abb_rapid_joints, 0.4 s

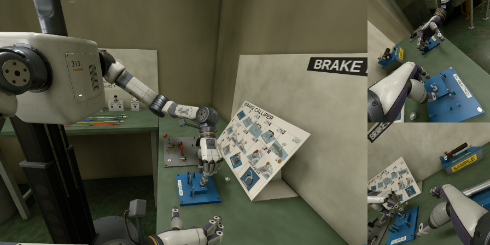R joints -2 40 -4 93 105 -37 6, 538 -264 84, 18 91 -36, 98 -20 0, 96, tips 15 -12 123, 21 106 124, 4 106 125, -13 107 122, -28 104 102. L joints 50 8 -54 70 69 -68 -32, 563 -81 69, -10 -7 -99, -24 97 -4, 28, tips 15 -18 127, 14 -79 128, 7 -42 72, -10 -40 65, -22 -39 57. Torso joints 790. Base. Camera 520 -575 474, -6 93 -37, 100 8 2
T_ROB_R: MoveAbsJ [-2.2,40.2,-4.4,93.0,104.9,-36.6,5.6], vmax, fine, tool0;
T_ROB_R: g_MoveTo 96.0;
T_ROB_R: Set_thumb [15.0,-12.0,123.1];
T_ROB_R: Set_index [21.1,105.7,124.2];
T_ROB_R: Set_middle [4.0,106.3,125.3];
T_ROB_R: Set_ring [-12.5,106.7,121.6];
T_ROB_R: Set_little [-28.1,104.4,102.2];
T_ROB_L: MoveAbsJ [50.5,7.7,-54.0,69.7,68.9,-67.5,-32.3], vmax, fine, tool0;
T_ROB_L: g_MoveTo 28.0;
T_ROB_L: Set_thumb [14.8,-17.8,126.6];
T_ROB_L: Set_index [14.4,-79.3,127.8];
T_ROB_L: Set_middle [6.6,-42.3,72.4];
T_ROB_L: Set_ring [-9.7,-40.5,64.9];
T_ROB_L: Set_little [-21.8,-39.3,56.7];
Set_torso [790.3];
Set_base [0.0,0.0,0.0];

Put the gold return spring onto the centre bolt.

T_ROB_R: Set_index [21.1,105.6,124.3];
T_ROB_R: Set_ring [-12.6,106.7,121.6];
T_ROB_L: g_MoveTo 70.6;
T_ROB_L: Set_thumb [14.8,12.2,122.6];
T_ROB_L: Set_index [15.4,-105.3,123.8];
T_ROB_L: Set_middle [6.6,-43.5,74.7];
T_ROB_L: Set_ring [-9.7,-40.4,65.8];
T_ROB_L: Set_little [-21.7,-39.2,59.4];
